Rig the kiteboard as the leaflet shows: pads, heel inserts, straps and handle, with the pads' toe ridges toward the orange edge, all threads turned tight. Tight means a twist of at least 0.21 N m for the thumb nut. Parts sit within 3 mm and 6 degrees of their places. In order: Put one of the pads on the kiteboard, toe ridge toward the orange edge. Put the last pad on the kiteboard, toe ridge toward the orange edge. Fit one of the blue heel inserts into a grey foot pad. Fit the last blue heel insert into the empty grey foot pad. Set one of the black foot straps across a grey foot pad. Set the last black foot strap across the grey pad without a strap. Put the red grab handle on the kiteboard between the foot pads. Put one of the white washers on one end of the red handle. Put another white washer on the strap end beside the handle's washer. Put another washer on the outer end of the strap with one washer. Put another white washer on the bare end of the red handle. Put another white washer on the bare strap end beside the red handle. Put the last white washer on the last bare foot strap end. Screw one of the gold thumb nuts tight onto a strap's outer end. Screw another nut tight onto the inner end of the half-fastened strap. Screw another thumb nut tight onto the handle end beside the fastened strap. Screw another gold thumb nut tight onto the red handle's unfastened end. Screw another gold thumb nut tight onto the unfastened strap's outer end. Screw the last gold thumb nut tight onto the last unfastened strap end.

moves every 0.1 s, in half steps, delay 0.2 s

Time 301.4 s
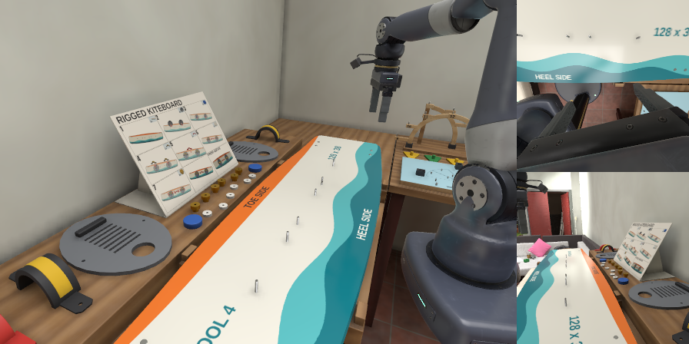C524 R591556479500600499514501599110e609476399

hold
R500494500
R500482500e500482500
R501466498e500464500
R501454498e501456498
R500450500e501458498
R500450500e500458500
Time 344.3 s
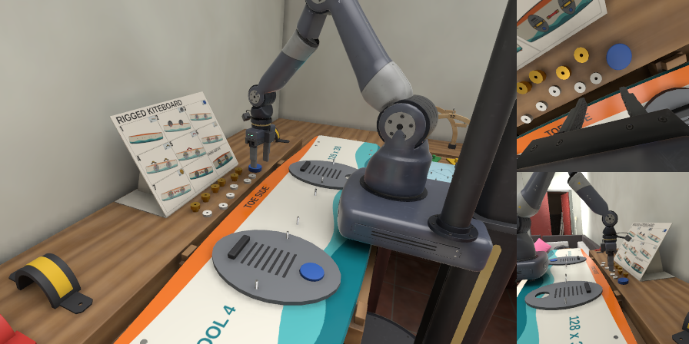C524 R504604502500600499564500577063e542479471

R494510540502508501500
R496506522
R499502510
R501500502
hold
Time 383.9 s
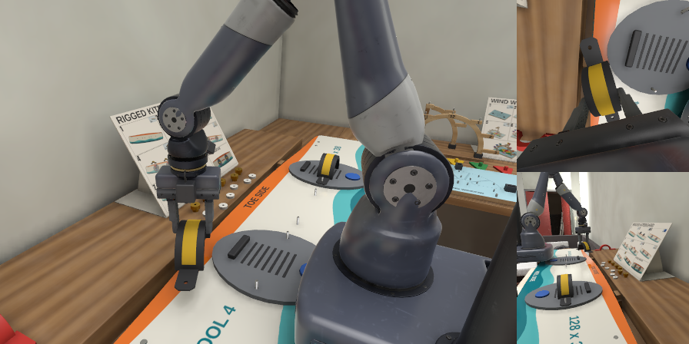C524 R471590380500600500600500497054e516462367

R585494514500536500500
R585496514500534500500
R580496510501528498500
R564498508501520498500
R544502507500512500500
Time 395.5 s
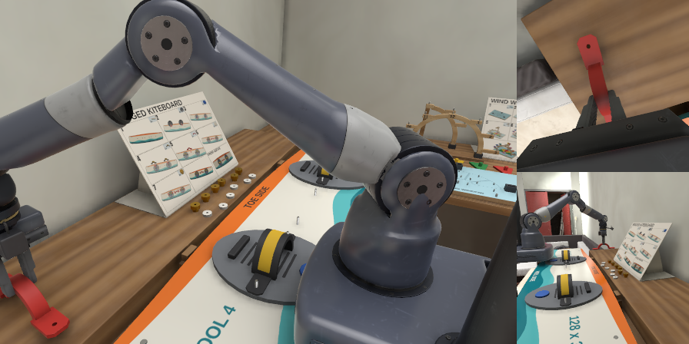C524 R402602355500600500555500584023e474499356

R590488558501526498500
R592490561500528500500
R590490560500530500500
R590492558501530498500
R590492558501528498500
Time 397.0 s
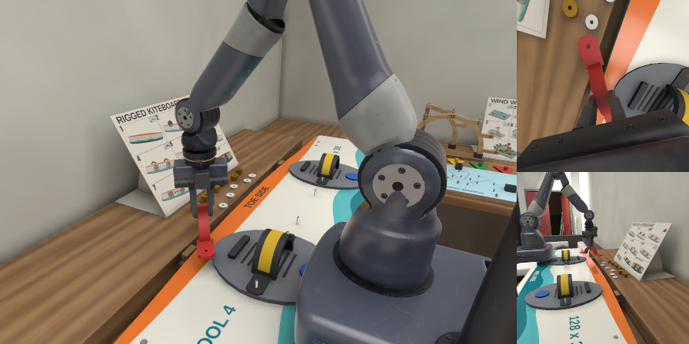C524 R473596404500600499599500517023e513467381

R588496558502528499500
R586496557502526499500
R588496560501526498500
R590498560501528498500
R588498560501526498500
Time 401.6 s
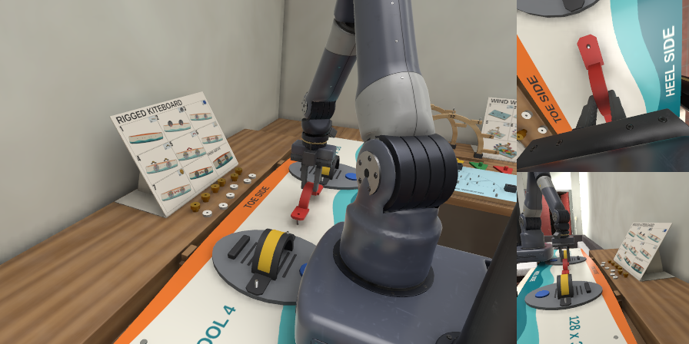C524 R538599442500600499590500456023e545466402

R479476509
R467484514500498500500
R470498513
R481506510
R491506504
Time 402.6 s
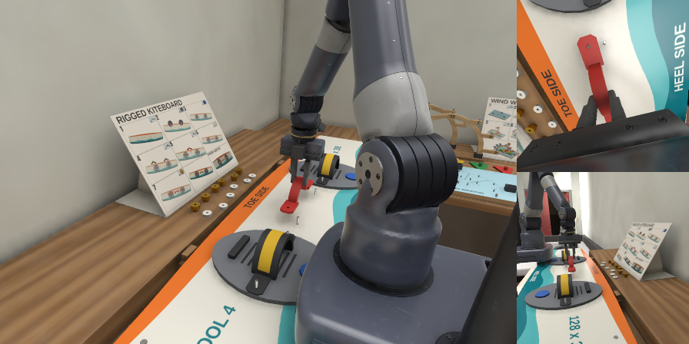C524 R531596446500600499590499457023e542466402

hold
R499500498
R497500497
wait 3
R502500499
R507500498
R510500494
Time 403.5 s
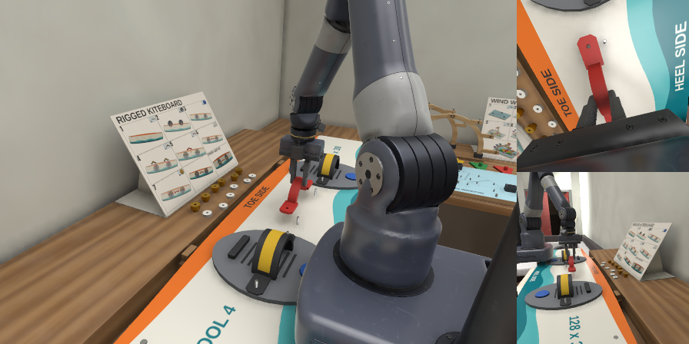C524 R531596445500600499590499457023e542466402

R512500495
R510500494
R510500494
R510500494
R510500494498502499500
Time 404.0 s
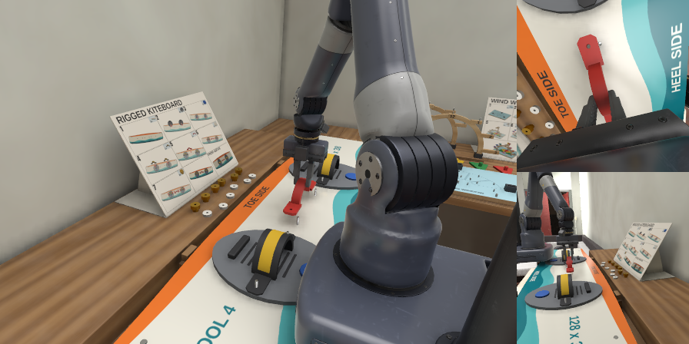C524 R533597444500600499590500457023e543466401

R510500494
R511502497
R512502495
R510502494
R510502494
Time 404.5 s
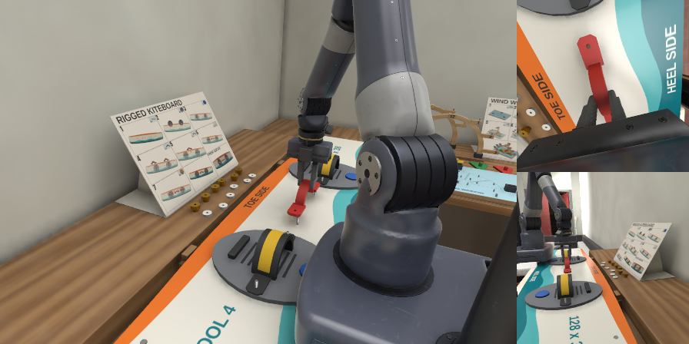C524 R536597443500600498590499456023e544466401

R509504496
R505506497
R502508499
R500508500
R500508500
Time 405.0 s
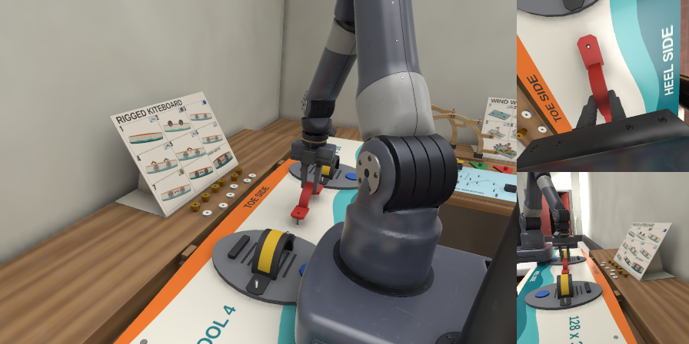C524 R538599442500600498590499456023e545466402

R501512498
R500498500500500500500
hold
hold
R500500500500500500500
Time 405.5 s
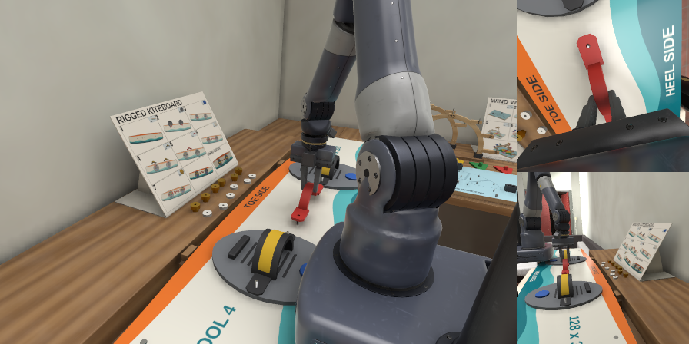C524 R538599442501600499590499456024e545467402

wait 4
R501500498
R501502498
hold
R500502500
R502504501
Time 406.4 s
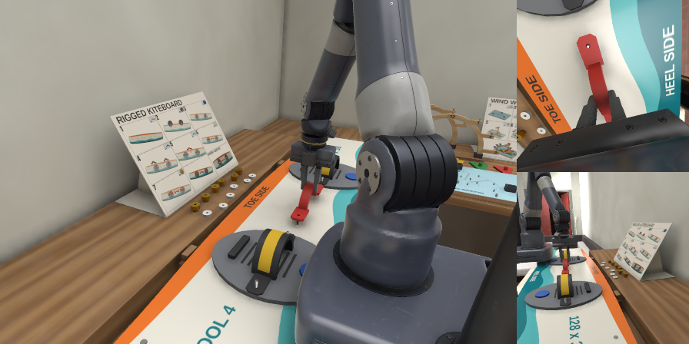C524 R538600442501600499590499456023e545467403

hold
hold
hold
hold
R501500498
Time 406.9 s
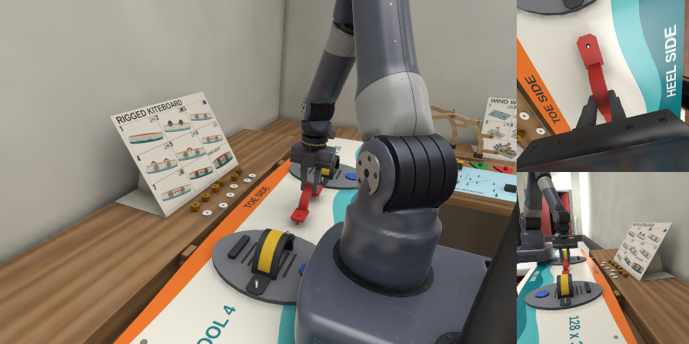C524 R538600442500600499590499456023e545467403

R501502498
hold
R502502501
hold
R502502501
R502502499
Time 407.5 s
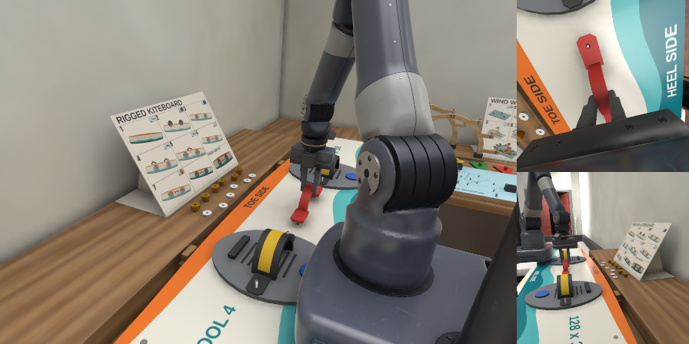C524 R538601442500600499590499456023e545467404

R502502499
R501502498
R500502500
R502502501
R502502499
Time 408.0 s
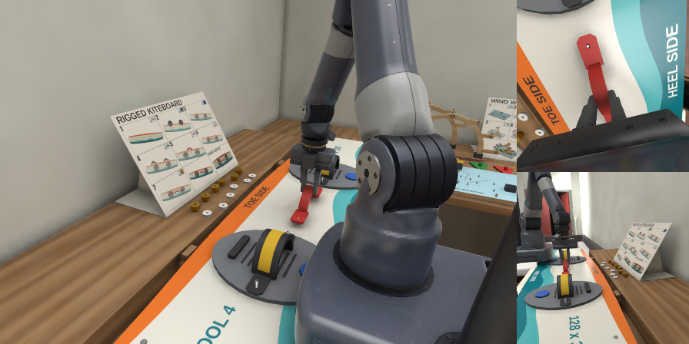C524 R538601442500600499590499456023e545468404

hold
R500502500
hold
R502502501
hold
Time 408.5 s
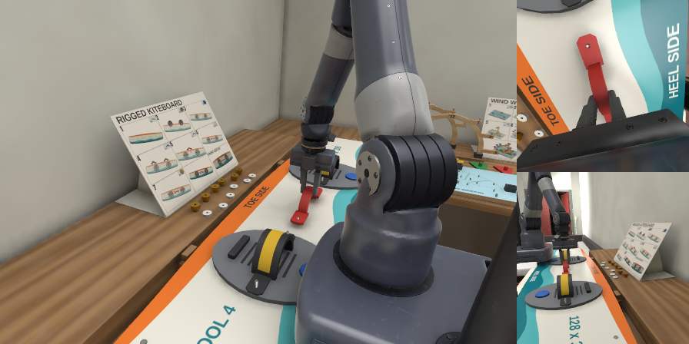C524 R538602442501600499590499456023e545468405

R502502499
hold
hold
R500502500
hold
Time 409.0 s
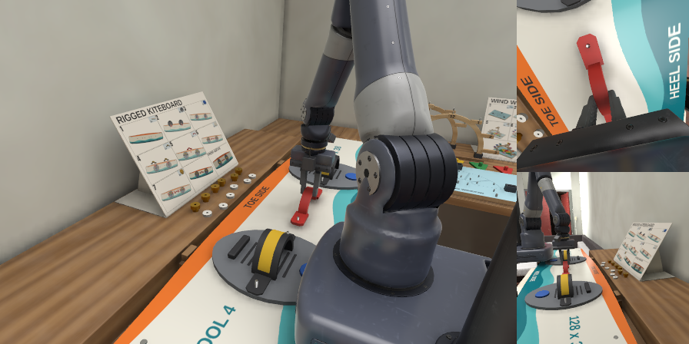C524 R538603442500600499590499456023e545468406

R502502501
R502502499
hold
R502502499
hold
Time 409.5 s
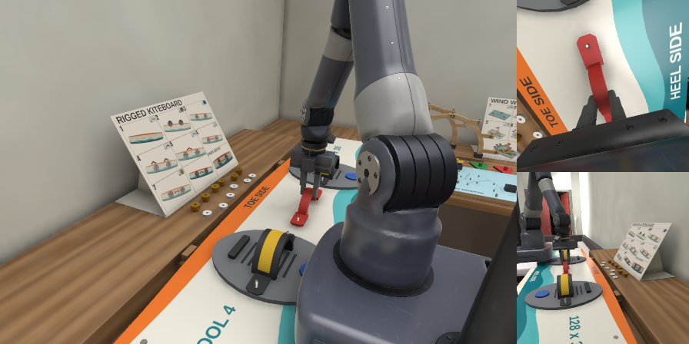C524 R538604442500600499590499456023e545469406

R500502500
R500502500
hold
R502502499
hold
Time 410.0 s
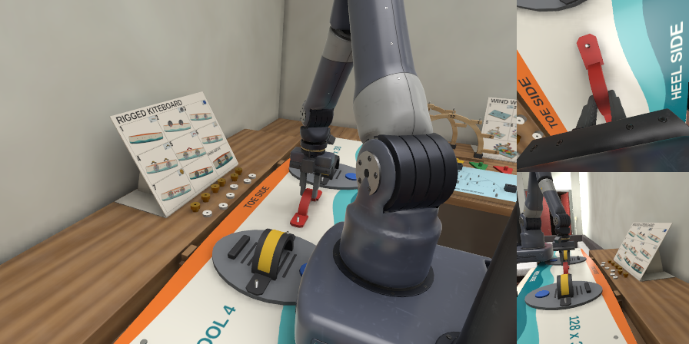C524 R538604442500600499590499456023e544469407

R502502499
hold
R500502500
hold
hold
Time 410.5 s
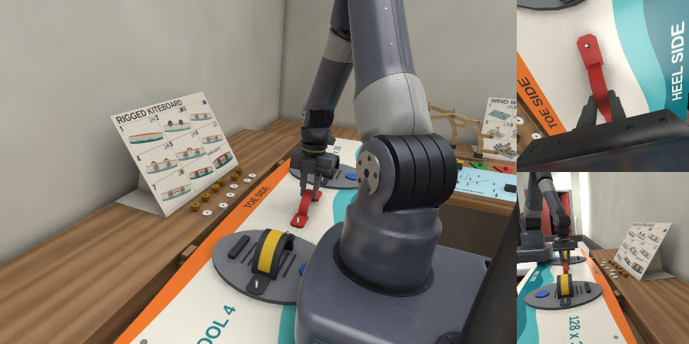C524 R538605442500600498590499456023e544470407

hold
R502502499
hold
R501500498
R499500498
R498502499
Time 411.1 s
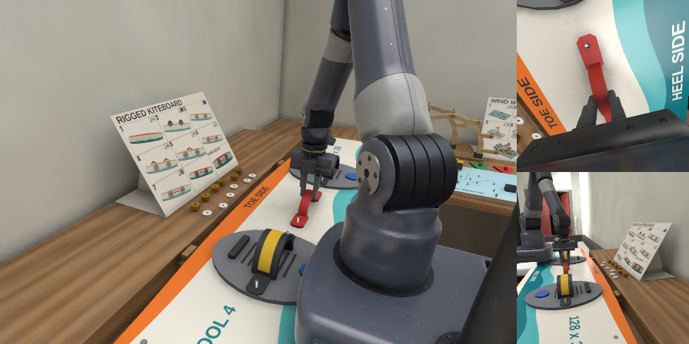C524 R538605442500600498590499456023e545470407

R499502502
R503500503
R501500502
R498500499
R498502499502498499500
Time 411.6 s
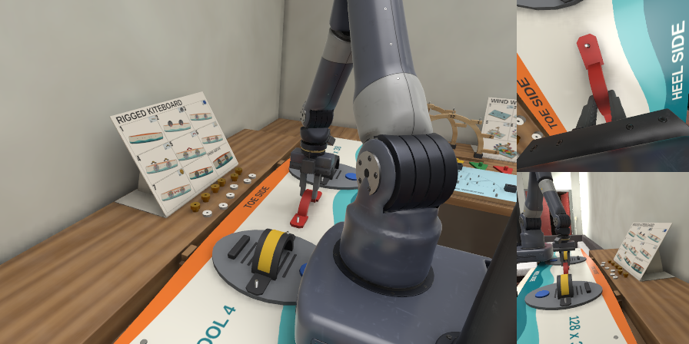C524 R538605442500600498590499456023e544470408

hold
hold
R502502501
R504502499
R506502500502498499500
R502500501
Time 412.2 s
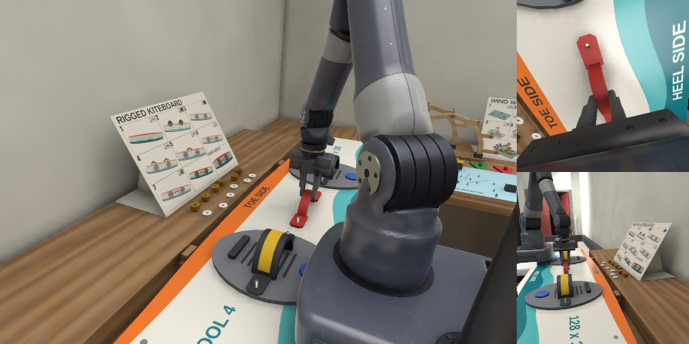C524 R538605442500600498590499456023e544470408

R499500502502500499500
R499502502502504499500
hold
R500502500
R502502499
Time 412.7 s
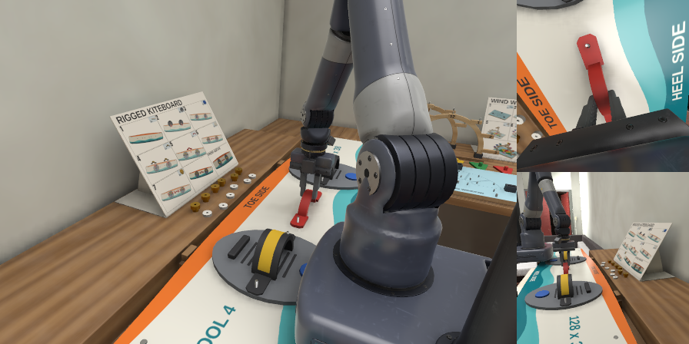C524 R538605442500600498590499456023e544470408

R505502497
R503500497
R503502495
R502502494
R502502492
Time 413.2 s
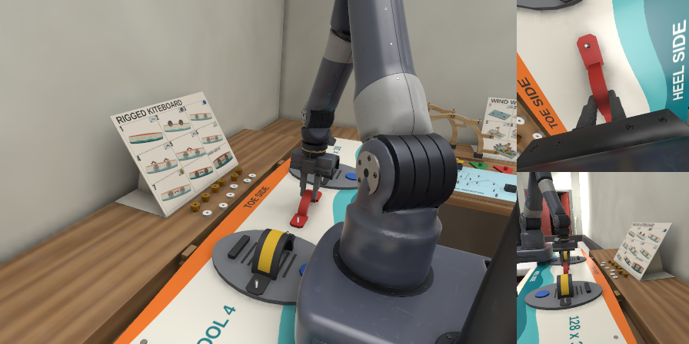C524 R538605442499600498590500456023e545470408

hold
R500502494
R499502496
R499502498501498498500
R498502499501494498500
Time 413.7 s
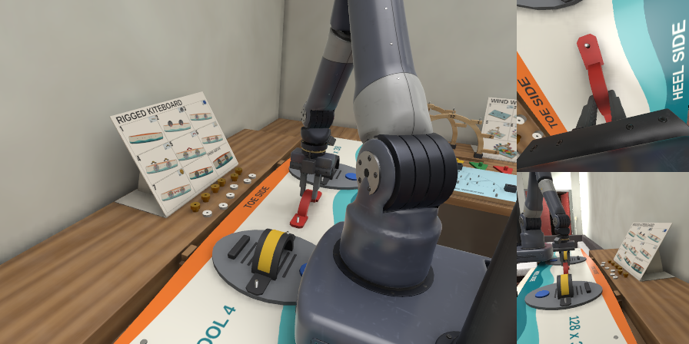C524 R538605442500600498590500456023e544470407

R500502500501492498500
hold
R500502500502500501500
R502500501502508501500
R502500501501514498500
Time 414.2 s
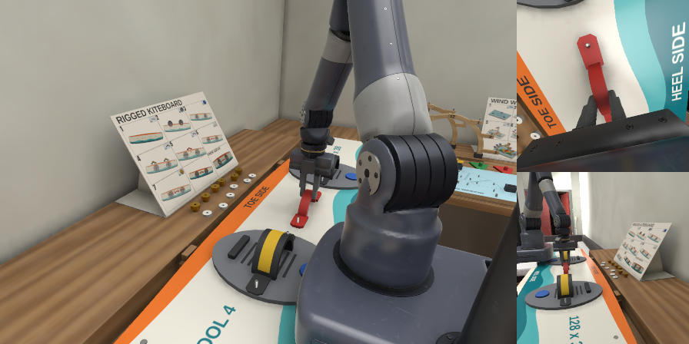C524 R538605442500600498590499457023e544470407

R498502499501510498500
R498502499502504501500
R498504499502496501500
R500502500502486501500
R502502501501484498500
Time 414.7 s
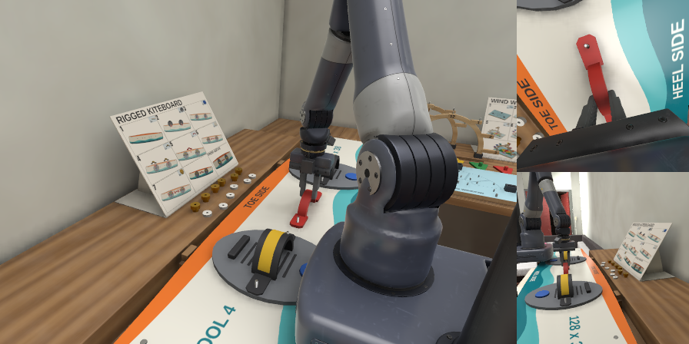C524 R538605442500600498589499455024e544470408

R500502500500488500500
R500500500500494500500
R500500500500498500500
R500502500500502500500
R498502501
R497502503500502500500
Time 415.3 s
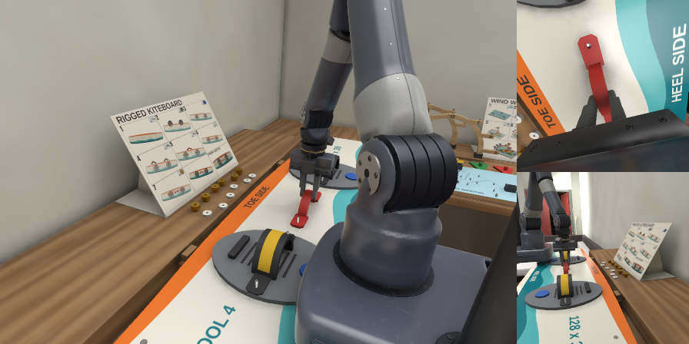C524 R538605442500600498591499459024e544470408

R499502504
R501500504
R500502506
R500502506
R502500507
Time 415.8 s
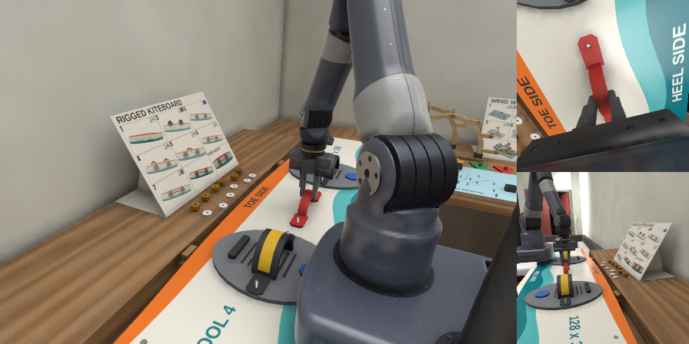C524 R538605442501600498591499458024e544470408

R503500505
R501502502502502501500
R500502500
R500500500
R499500498
R499500498500500500500
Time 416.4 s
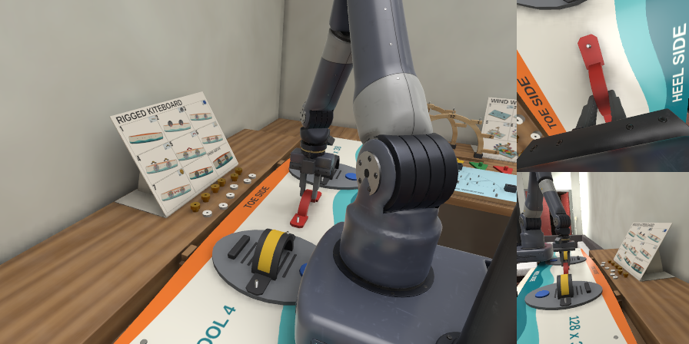C524 R538605442500600498591499458024e544470408

R501502498
R501502498
hold
R502500499
hold
R502502499
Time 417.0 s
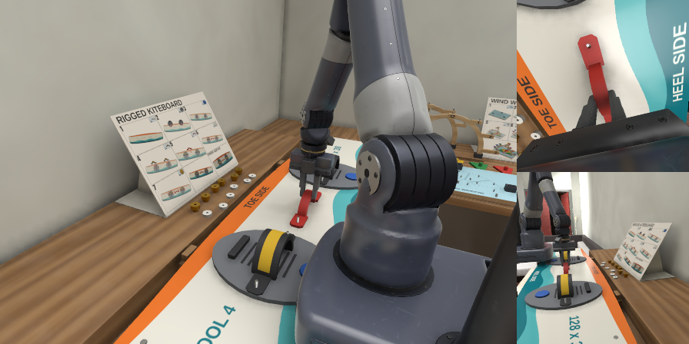C524 R538605442500600499591499458024e544470408

R502502499
R505502497
hold
R503502495
R506502493
hold
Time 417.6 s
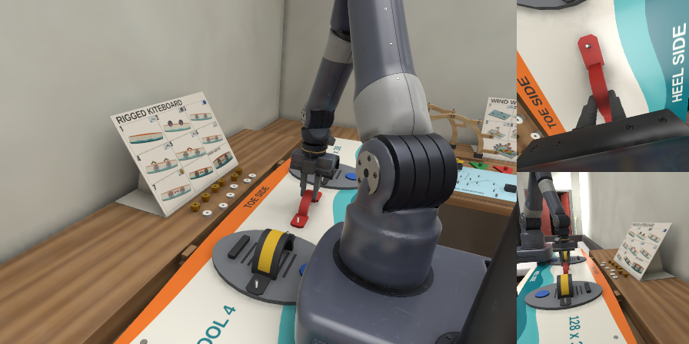C524 R538605442500600499591500458024e545470408

R504502491
R502502492500500500500
R500500494
R499498498
R499494498
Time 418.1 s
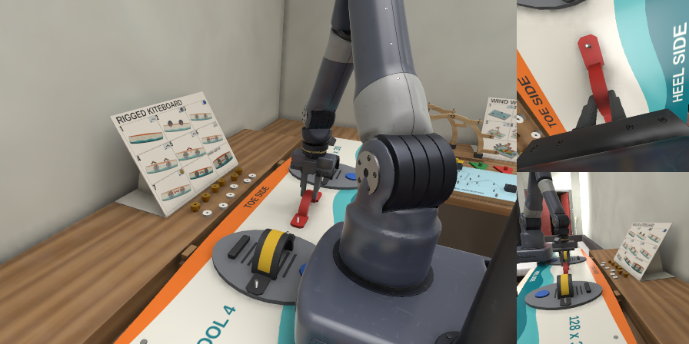C524 R538605442498600499591501458024e545470407

R498496499
hold
R498502499
R501502498
R501502498
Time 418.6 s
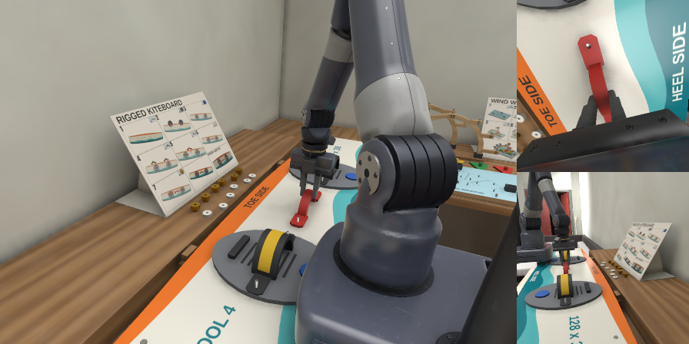C524 R538605442499600499591500458024e545469407

R501502498
hold
R500502500
hold
hold
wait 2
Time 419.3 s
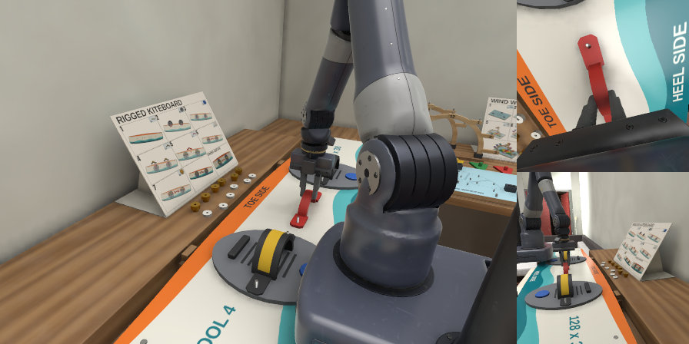C524 R538605442499600499591500458024e545470407

R499500498
R497502495
hold
R495500495500502500500
hold
R495498495
R497496495499500502500
R499494498
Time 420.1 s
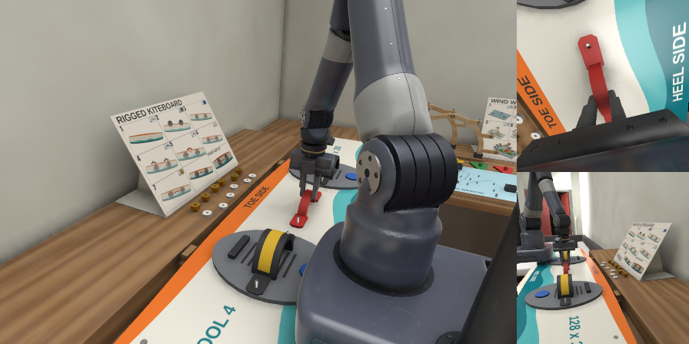C524 R538605442500600499591500457024e544470407

R501496498
R501500498
R501504498
hold
R499502498
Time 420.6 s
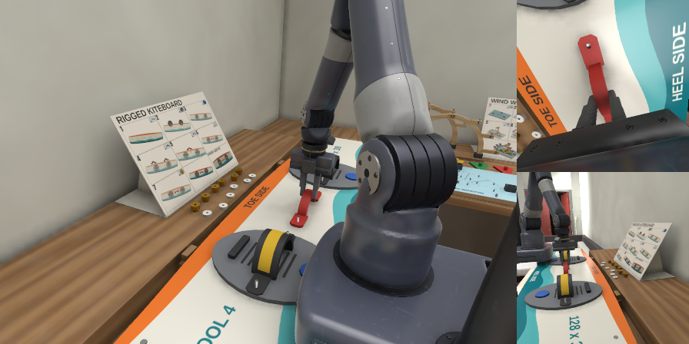C524 R538605442499600499591500457024e545470407

hold
R499502498
R501502498
R500502500
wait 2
R500500500
R498500499
R496502501
hold
R494500500
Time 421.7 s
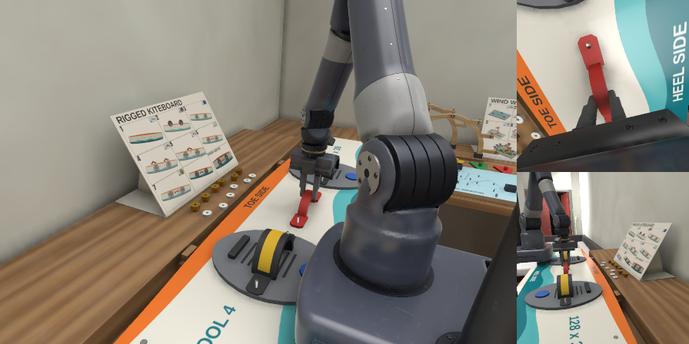C524 R538605442500600499591500457024e544470407

R493500502
R491502502
R493502502
R495500503
R499500502
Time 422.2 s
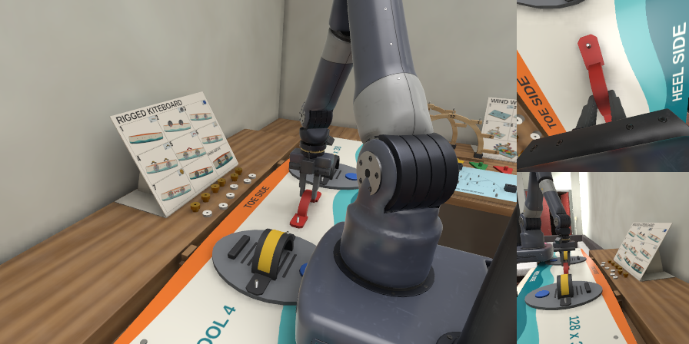C524 R538605442501600498591499458024e544470408

R501500502
R504502501
hold
R502500499
hold
